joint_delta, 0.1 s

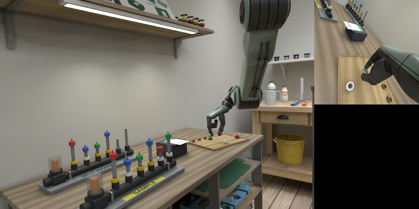R joints 78 41 56 39 -103 -89, 323 -546 68, 1 9 -100, 94 33 4, 7, tips 19 39 148, 21 77 150, 8 52 84, -14 48 74. Torso joints 655. Base. Camera 102 762 378, 40 -91 -10, -92 -40 -6

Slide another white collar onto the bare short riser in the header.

R470472599513457570493t501510497i502490497m500500496r500501497 B500500500
